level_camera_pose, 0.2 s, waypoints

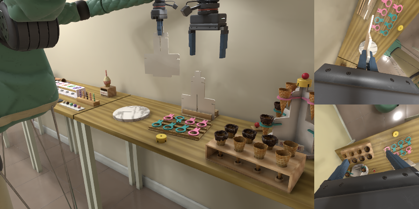R 160 113 811, 0 100 0, -67 0 74, 110. L 14 72 1373, 0 100 1, -39 1 -92, 5. Base. Camera 555, -1 33 94, 100 4 0
R540528453500600500433500574110 L504518593500600501461501408005 B500500500

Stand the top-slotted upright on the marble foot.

R540528452500600500433500574110 L492529594500600500466500406000
